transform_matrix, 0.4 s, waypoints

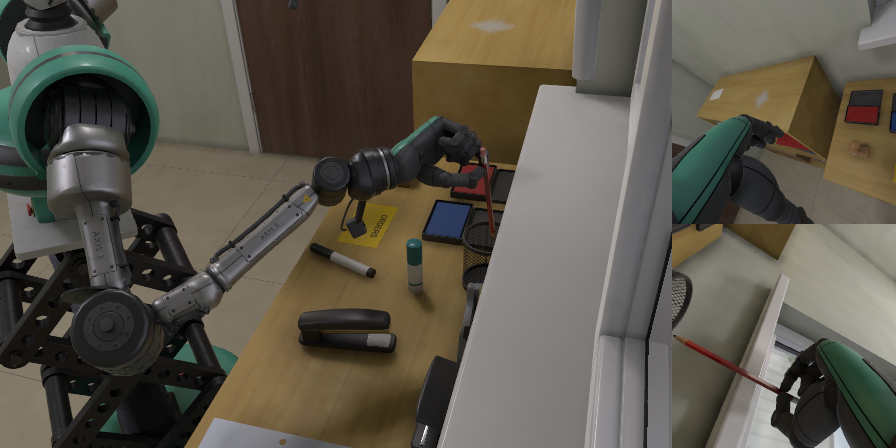R 527 -479 253, 70 -71 -10, 72 68 16, 0, tips 18 37 106, 19 53 108, 7 44 64, -10 42 57, -21 41 52. L 499 -15 374, 0 0 -100, -100 0 0, 96, tips 15 12 123, 21 -106 124, 4 -106 125, -13 -107 122, -28 -104 102. Camera 37 -1143 775, 29 75 -59, 90 -42 -9
right matrix: 0.051 0.716 0.696 0.527 0.182 0.678 -0.712 -0.479 -0.982 0.163 -0.095 0.253; gripper: 0.000; thumb: 0.018 0.037 0.106; index: 0.019 0.053 0.108; middle: 0.007 0.044 0.064; ring: -0.010 0.042 0.057; little: -0.021 0.041 0.052
left matrix: 0.001 -1.000 -0.002 0.499 -1.000 -0.001 0.000 -0.015 0.000 0.002 -1.000 0.374; gripper: 0.096; thumb: 0.015 0.012 0.123; index: 0.021 -0.106 0.124; middle: 0.004 -0.106 0.125; ring: -0.013 -0.107 0.122; little: -0.028 -0.104 0.102

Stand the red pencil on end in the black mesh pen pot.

right matrix: 0.007 0.706 0.708 0.532 0.250 0.685 -0.685 -0.477 -0.968 0.182 -0.171 0.189; thumb: 0.018 0.040 0.104; index: 0.019 0.050 0.106; ring: -0.011 0.043 0.057
left matrix: 0.001 -1.000 -0.003 0.499 -1.000 -0.001 0.000 -0.015 0.000 0.003 -1.000 0.374
